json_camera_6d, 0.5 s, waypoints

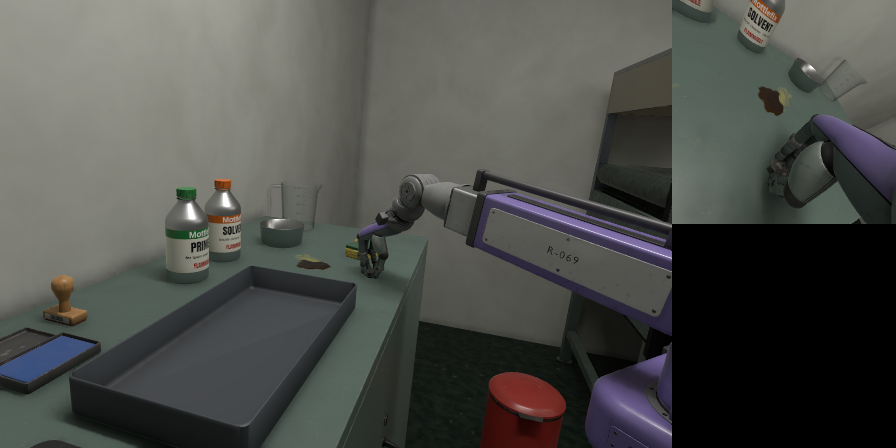R 77 105 984, -6 97 23, -62 -22 76, 18, tips 16 27 122, 21 60 122, 4 60 123, -12 55 120, -28 57 107. Camera 338, 6 -97 -23
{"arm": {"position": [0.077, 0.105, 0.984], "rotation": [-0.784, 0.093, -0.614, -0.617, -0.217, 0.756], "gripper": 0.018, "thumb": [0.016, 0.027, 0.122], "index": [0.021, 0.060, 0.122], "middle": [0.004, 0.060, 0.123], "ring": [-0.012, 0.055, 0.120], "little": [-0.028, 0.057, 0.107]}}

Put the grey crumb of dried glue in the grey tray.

{"arm": {"position": [0.069, 0.063, 0.956], "rotation": [-0.784, 0.093, -0.613, -0.617, -0.217, 0.756], "gripper": 0.003, "thumb": [0.017, 0.040, 0.118], "index": [0.021, 0.053, 0.121], "middle": [0.004, 0.055, 0.121], "ring": [-0.012, 0.055, 0.120], "little": [-0.028, 0.057, 0.108]}}
